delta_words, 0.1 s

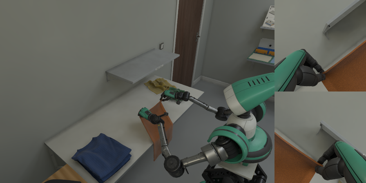R 190 951 1389, -55 78 30, -68 -63 37, 0, tips 14 39 124, 17 51 126, 7 45 63, -10 43 56, -22 42 51. L 17 951 1178, -39 77 50, 48 63 -61, 0, tips 14 -40 125, 16 -53 126, 6 -45 63, -10 -43 56, -22 -41 51. Base. Camera 1170, -1 53 85, 100 2 0

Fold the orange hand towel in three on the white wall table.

R left 1 down 1 tipaway 0t504523490i505476489m500500501r500500500l501500500 L left 1 open 1t505471487i506528486m500500500r500500500l500500500 B500500500
